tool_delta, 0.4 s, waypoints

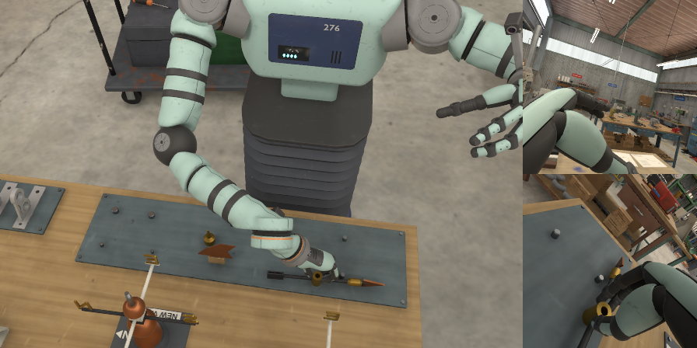R 118 966 474, 1 100 0, 99 -1 -15, 13, tips 13 25 105, 21 50 105, 5 52 105. L 238 433 407, -93 29 -21, -7 42 91, 81, tips 13 10 103, 18 -89 104, 3 -89 105. Base. Camera 997, 0 79 61, 100 0 0

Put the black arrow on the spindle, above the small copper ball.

R501501450500500500487t501518494i498490496m500491496 L500500500500500500500 B501500500
